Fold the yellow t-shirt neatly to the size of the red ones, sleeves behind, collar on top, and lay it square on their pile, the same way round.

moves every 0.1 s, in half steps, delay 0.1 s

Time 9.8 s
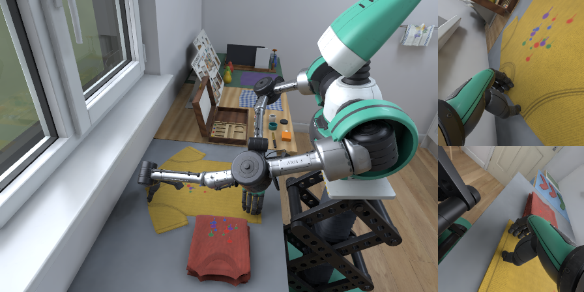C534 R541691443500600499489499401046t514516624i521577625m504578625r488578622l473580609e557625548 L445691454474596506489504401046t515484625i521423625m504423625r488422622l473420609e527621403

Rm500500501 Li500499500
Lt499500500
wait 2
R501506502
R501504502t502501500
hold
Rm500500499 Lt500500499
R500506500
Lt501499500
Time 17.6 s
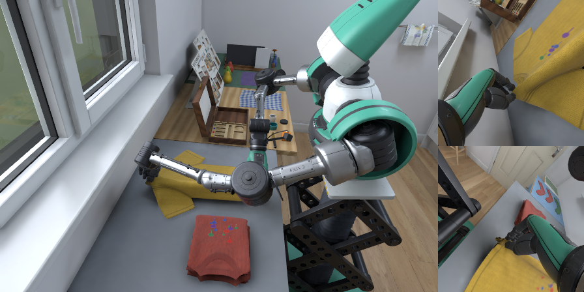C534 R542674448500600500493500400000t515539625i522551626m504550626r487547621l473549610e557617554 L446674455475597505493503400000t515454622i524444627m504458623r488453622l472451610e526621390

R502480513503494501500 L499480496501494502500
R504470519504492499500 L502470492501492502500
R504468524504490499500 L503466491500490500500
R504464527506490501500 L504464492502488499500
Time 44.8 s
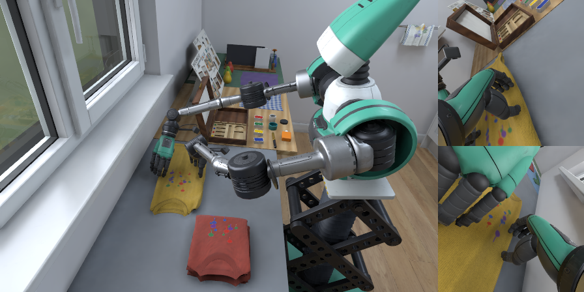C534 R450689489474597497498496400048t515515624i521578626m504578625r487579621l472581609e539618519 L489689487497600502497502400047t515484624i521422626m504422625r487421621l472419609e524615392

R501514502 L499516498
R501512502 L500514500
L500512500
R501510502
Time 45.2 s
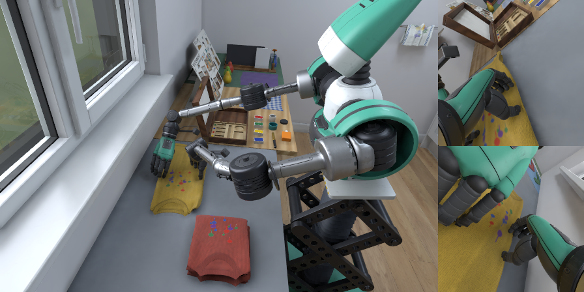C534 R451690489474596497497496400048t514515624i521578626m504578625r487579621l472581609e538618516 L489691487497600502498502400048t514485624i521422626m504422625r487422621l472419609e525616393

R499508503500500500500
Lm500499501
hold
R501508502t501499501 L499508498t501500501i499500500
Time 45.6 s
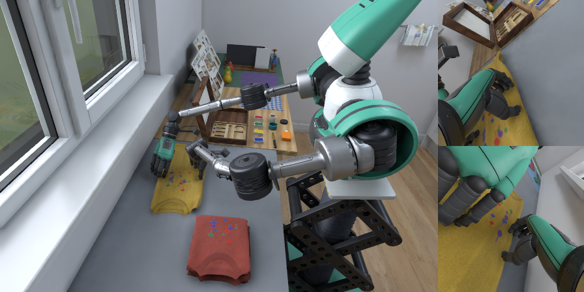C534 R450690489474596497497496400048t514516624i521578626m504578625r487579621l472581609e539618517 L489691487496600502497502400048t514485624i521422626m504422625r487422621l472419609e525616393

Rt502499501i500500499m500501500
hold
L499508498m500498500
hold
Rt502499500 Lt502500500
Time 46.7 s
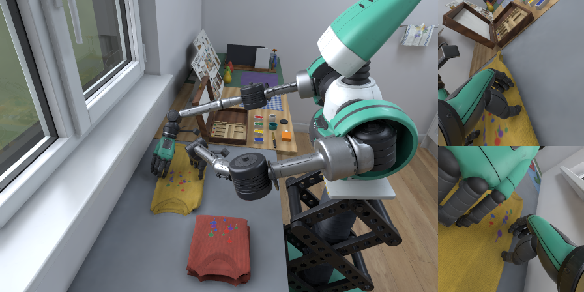C534 R451690489473596497497496400048t515516624i521578626m504579625r487579621l472581609e539619519 L489691487497600502497502400048t515485625i521422625m504422625r487422621l472419609e524616393

R501508502t502502500i500497500m500497500r500497500l500497500 Lt500497500i500503500m500502501r500503500l500502500
Rt501505500i500495500m500495500r500495500l500495500 Lt500495500i500505500m500505500r500505500l500504500
Ri500495500m500495500l500495500 Ll500504500
Ri500494500m500495500r500495500l500495500 Lt500495500i500505500m500506500r500505500l501505500
Rt501504500i500494500m500495500r500495500l500495500 Lt500495500i500505500m500505500r500505500l501505500
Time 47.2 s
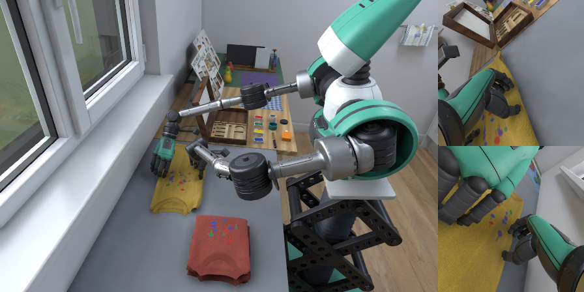C534 R451690489473596497497496400041t514518624i521575626m504574625r487574622l472576609e539619518 L489691487496600502497502400042t515483625i521426625m504426625r487426621l472423609e525616393

Rt501504500i500494500m500495500r500495500l500495500 Lt500495500i500505500m500505500r500505500
Rt501504500i500494500m500495500r500495500l500495500 Lt501495500i500505500m500505500r500505500l500504500
Rt501505500i500494500m500495500r500495500l500495500 Lt501494500i500505500m500505500r500505500l500504500
Rt501505500i500493500m500495500r500495500l500495500 Lt501494500i500506500m500505500r500505500l500504500
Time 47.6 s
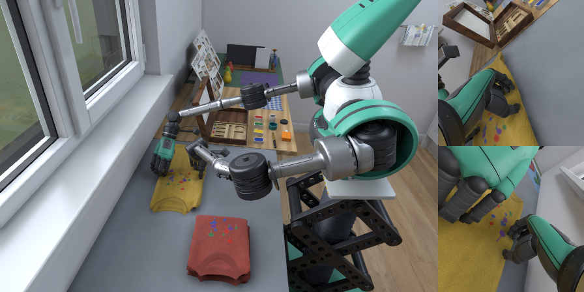C534 R451690489474596497497496400033t514521624i521569626m504568625r487568622l472570609e539619518 L489691487496600502497502400033t514480625i521432626m504432625r487432621l473428609e525616393

R499510503t501505500i500493499m500495500r500495500l500495500 Lt501493500i500506500m500505500r500505500l500505500
Rt501505500i500493499m500495500r500495500l500495500 Lt501493500i500506500m500505500r500505500l500505500
R501508502t501505500i500493499m500495500r500495500l500495500 Lt500493500i500506500m500505500r500505500l500505500
R501508502t501505500i500495500m500495500r500495500l500495500 Lt500493500i500506500m500505500r500505500l500505500
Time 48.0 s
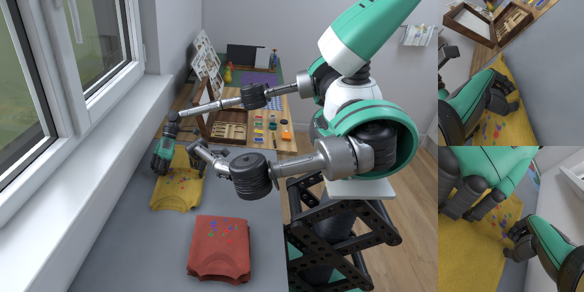C534 R450690489474596497497496400020t513526624i521561625m504561625r487561622l472563609e539619517 L489691487496600502497502400019t515473625i521439626m504438625r487439622l473435609e525616393

Rt502506500i500495500m500495500r500495500l500495500 Lt500493499i500506499m500505500r500505500l500505500
Rt502506500i500495500m500495500r500495500l500495500 L499508498t501492499i500507499m500505500r500505500l500505500
R501510502t502506500i500495500m500495500r500495500l501495500 Lt501492499i500506500m500505500r500505500l500506500
Rt501506500i500494500m500495500r500495500l501495500 Li500505500m500505500r500505500l500506500
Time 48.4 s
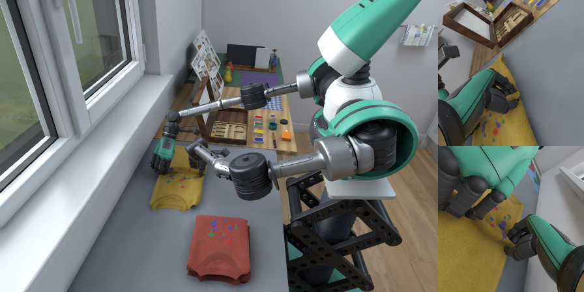C534 R450690489474596497497496400011t514530625i521557626m504556625r487555622l472557609e539619518 L489691487496600502497502400009t514468625i522445626m504444625r487444622l472440609e525616393

Rt501507500i500494500m500495500r500495500l500495500 Lt501496500i499506499m500505500r500505500l500506500
R501510504t501507500i500493499m500494500r500495500l500495500 Lt501498499i499507498m500506499r500506500l500506500
R501510504t501503499i500498499m500493499r500495500l500496500 Lm500506499r500505500l500506500
Rt502518495i499489496m500494497 Lm500506499
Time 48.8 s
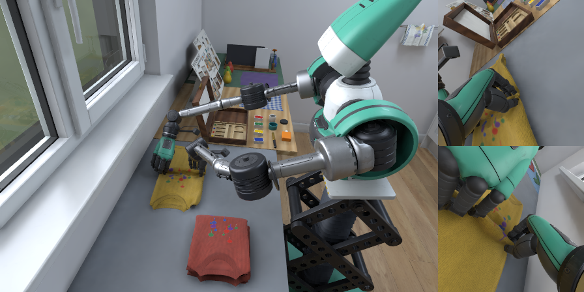C534 R451689489473596497498496400005t514533626i521553626m504552627r487549622l472551609e539619518 L489690488496600502497502400005t514469625i521449626m504448626r487450622l472448610e525616393

Rt504531488i499482493m501491495 Lt502487497m500502498
R502508503t506541481i498477490m501489493l500499500 Lt503474492i499511496m501504497
Rt506539481 Lt505462484i498517492m501507495
R499508503t507540481 Lt505461482i498520490m501509495
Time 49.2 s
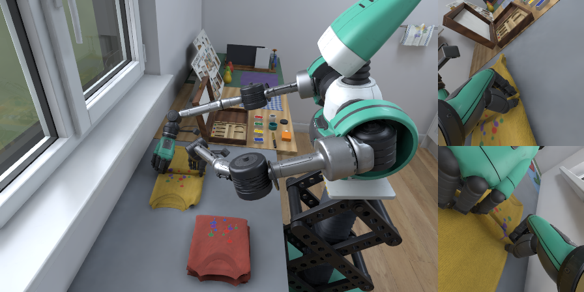C534 R451690489473596497497496400002t513534625i520551626m501550626r487547622l472549609e539619519 L489691487496600502497502400003t514466625i522449626m504449625r487452622l472451610e525616393

Ri499478489m504488494 Lm501510495
L501510497
hold
L499508498i498521490m500511495
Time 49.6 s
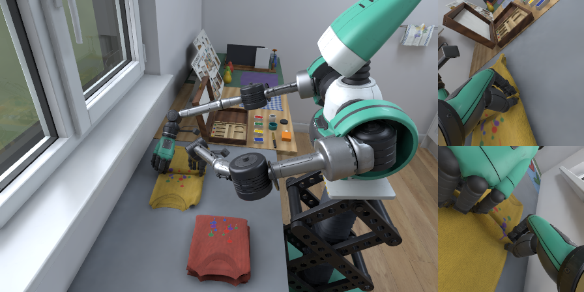C534 R450689489473596497497496400002t515535625i521552626m507552627r487547622l472549609e539619518 L489691487496600502497502400002t514465625i521449626m505448625r487452622l472451610e525616393

hold
Lt505462482
hold
Li498522490
Lm499511494
hold
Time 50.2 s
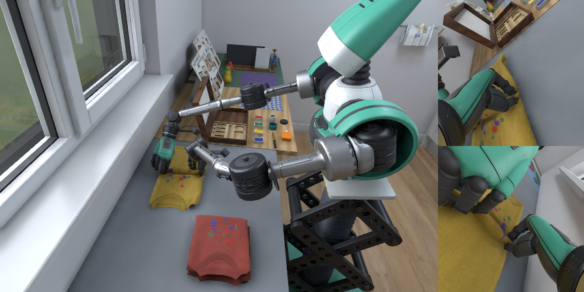C534 R450689489473596497497496400002t515535625i521552626m508552627r487547622l472549609e539619518 L489691487497600502497502400002t514466625i521449626m505449626r487452622l472451610e525616393

hold
R501506502 L501504497
R504498502 L502496499
R504490502 L502488499
R504482502 L502480499
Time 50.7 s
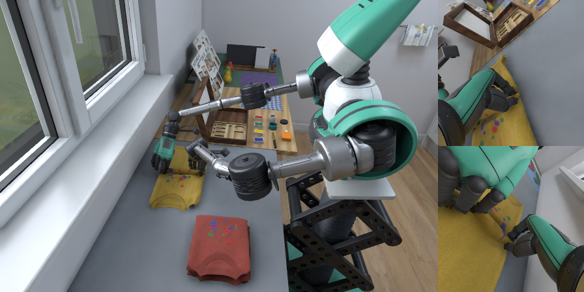C534 R451689489474596497497496400002t516535625i521552626m508552627r487547622l472549609e539619521 L489690487497600502497502400002t514466625i521449626m505449626r487452622l472451610e524616392

R503472501500502500500 L504472499
R503468501 L504468499
R503468501 L503466501497502499500
R503468501499500498500 L503466501
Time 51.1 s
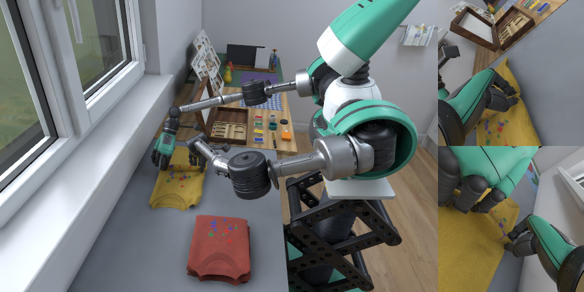C534 R451683489474596497497496400002t516535625i521552626m508552627r487547622l472549609e541617527 L490684487497600501497501400002t514465625i521449626m505449626r487452622l472451610e523612391

R504468499 L506466501
R504466499 L504464499
R504466499 L504464499
R503464501 L503464501e494474495
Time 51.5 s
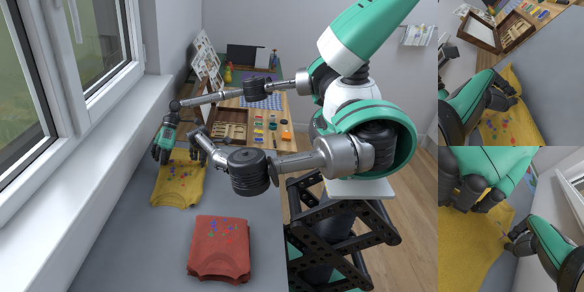C534 R452676489474597497496496400002t516535625i521552626m508552627r487547622l472549609e541615531 L490676487497600501497501400002t514465625i521449626m505449626r487452622l472451610e523609389

R503466501 L503466501
R503470501499502498500 L503468501497500499500
R502472499 L504470499
R503472501 L504472499
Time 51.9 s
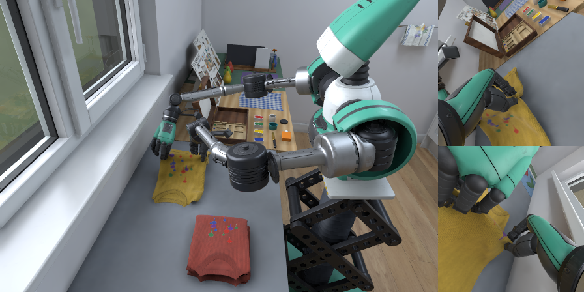C534 R452670489475597497496495400002t516535625i521552626m508552627r487547622l472549609e542613534 L491670487497600500497500400002t514465625i521449626m505449626r487452622l472451610e522604388

R503474501e504484512 L503476498
R502478499 L503478501
R502486499 L503484501
hold
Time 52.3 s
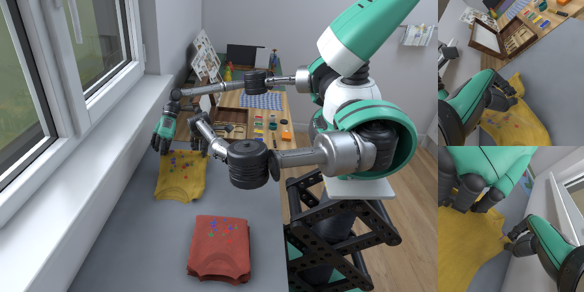C534 R453665489475597497496495400002t516535625i521552626m508552627r487547622l472549609e542611536 L492665487497600500497500400002t514465625i521449626m505449626r487452622l472451610e521602388

L500498500
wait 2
R500498500
R503490501498500501500 L503490501498502501500
R504480499 L504480499
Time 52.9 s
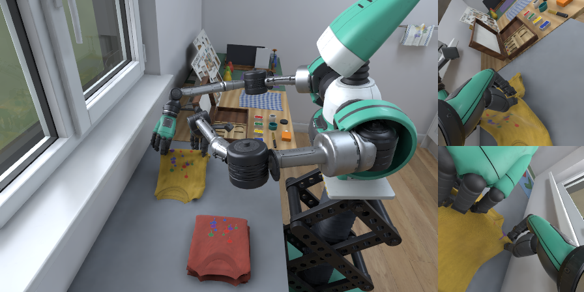C534 R453665489475597497496495400002t516535625i521552626m508552627r487547622l472549609e542611536 L492665487497600500497499400002t514465625i521449626m505449626r487452622l472451610e521602388

R507472500498500501500 L506470498
R508468497497500499500 L508468497498500501500
R508464497496500501500 L509464496
R509462496 L511464495497500499500
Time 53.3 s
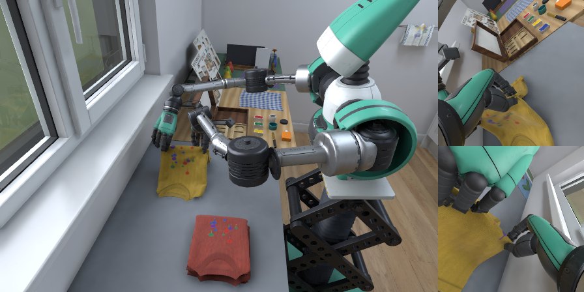C534 R454660489475597495496494400002t516535625i521552626m508552627r487547622l472549609e543609539 L493659487496600499496498400002t514465625i521449626m505449626r487452622l472451610e521599386

R511460495496500501500 L513462494497500499500
R513460494 L513460491497500499500e499470491
R515460490496500501500e508482519 L515458490497502499500
R515460490 L515458490496502501500
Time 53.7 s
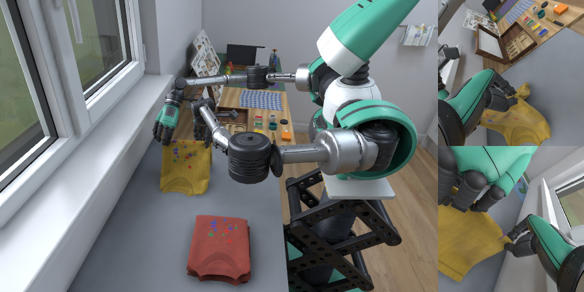C534 R456652487474596492496491401002t516535625i521552626m508552627r487547622l472549609e545607543 L495652485496600497496497400002t514465625i521449626m505449626r487452622l472451610e521593384

R516458489496502501500 L516460489
R518460487496502501500 L517462486496500501500
R520462486496500501500 L519460485
R519462485496500501500 L521462485496502501500
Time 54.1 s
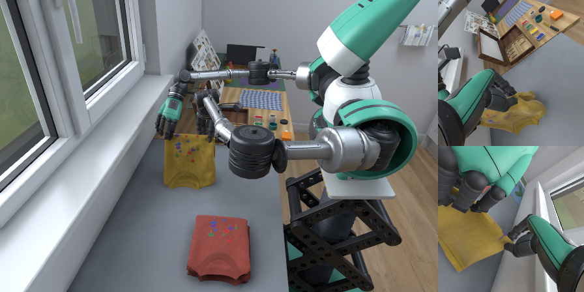C534 R460643485473596490495488401002t515535625i521552626m508552627r487547622l472549609e547604547 L499644483496600494495494400002t514465625i521449626m505449626r487452622l472451610e522589381

R521464481493500500500 L521464481496500501500
R521464478493500500500 L521466478494500499500
R522468475493500500500 L522466472494500499500
R523468470493500500500 L524468469494502499500
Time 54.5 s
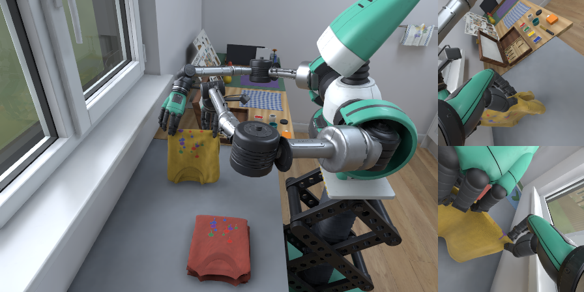C534 R464636481473595486495484401002t515535625i521552626m508552627r487547622l472549609e548603549 L503636479496600491495491401002t514465625i521449626m505449626r487452622l472451610e523585377

R525470466493500500500 L524470464496502501500
R525470463493500500500 L524472461496500501500
R525474459e501490504 L525474459493500500500e518478466
R525476459494500499500e499488503 L525474459e516478467
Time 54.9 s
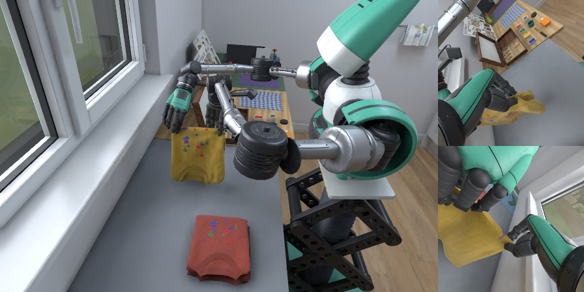C534 R469630473473594481495479402002t515535625i521552626m508552628r487547622l472549609e549602550 L508630471495599488494488401002t514465625i521449626m505449626r487452622l472451610e525581371

R525478459493500500500 L524478457494500499500
R523478460493500500500 L522480458494500499500
R523482460494500502500 L522482461
R520484462496500501500 L521484464496500501500
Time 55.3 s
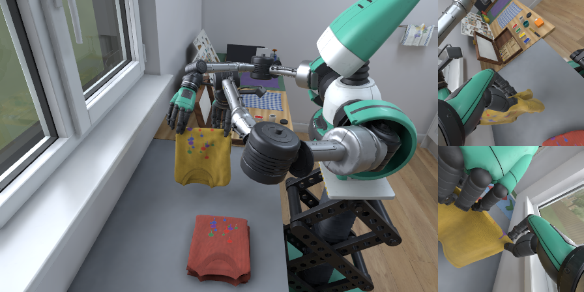C534 R474626465473594478495475403002t515536625i521552626m508552628r487547622l472549609e549601550 L512626462495599485494485401002t514465625i521449626m505449626r487452622l472451610e529579363

R518488466494500499500 L519486465
R517490471 L517488471497500499500
R510494483 L510494483497500499500
R504496495498500501500 Lt505462481
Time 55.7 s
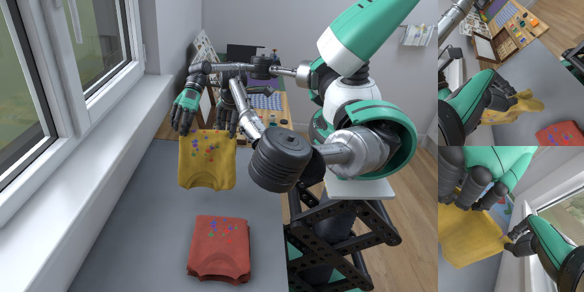C534 R477624458473593475495473404002t515536625i521552626m508552628r487547622l472549609e548600549 L516623455495598483494483402001t514465625i521449626m505449626r487452622l472451610e532578359

R500498500 L500500500
hold
hold
hold
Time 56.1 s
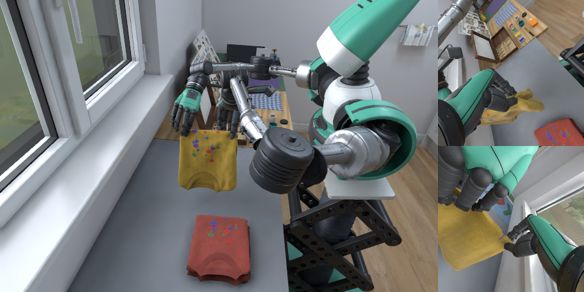C534 R477623458472593474495472404002t515536625i521552626m508552628r487547622l472549609e548601550 L516624455495598483494482402001t514465625i521449626m505449626r487452622l472451610e532578359

hold
hold
hold
hold
